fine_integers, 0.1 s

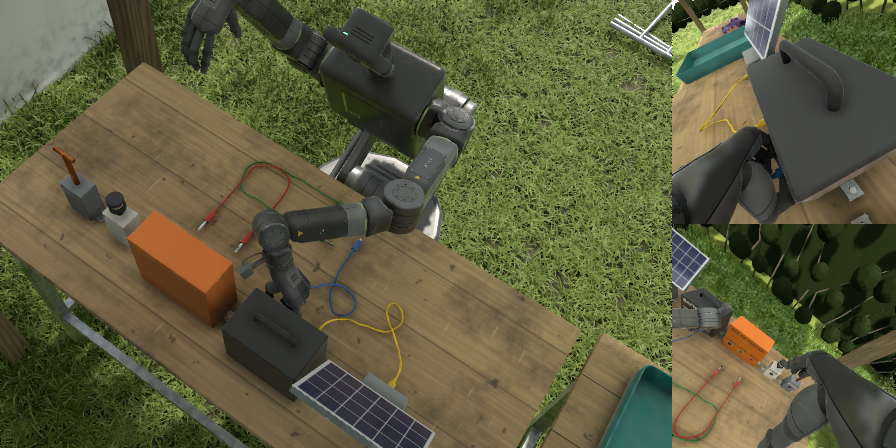R 466 -192 453, 0 0 -100, 100 0 0, 96, tips 15 -12 123, 21 106 124, 4 106 125, -13 107 122, -28 104 102. L 722 139 47, 26 -18 -95, -5 -98 17, 4, tips 17 -33 106, 18 -60 109, 7 -45 63, -10 -43 56, -22 -41 51. Base. Camera 1232 537 1527, -45 -24 -86, -56 83 6
46596,-19220,45276,-22196,-22198,9,9600,1495,-1203,12307,2111,10563,12425,395,10632,12533,-1254,10667,12163,-2815,10434,10224,72162,13917,4666,29360,-330,3905,389,1674,-3330,10615,1801,-5965,10911,652,-4472,6270,-994,-4292,5574,-2169,-4146,5106,0,0,0

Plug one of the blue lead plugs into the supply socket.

46648,-19217,45252,-22198,-22197,19,9600,1492,-1200,12307,2113,10562,12425,393,10631,12533,-1256,10666,12164,-2816,10434,10224,72173,13977,4592,29362,-341,3888,1054,1674,-2730,10715,1701,-6565,10811,652,-4472,6470,-994,-4192,5674,-2094,-4062,5178,0,0,0
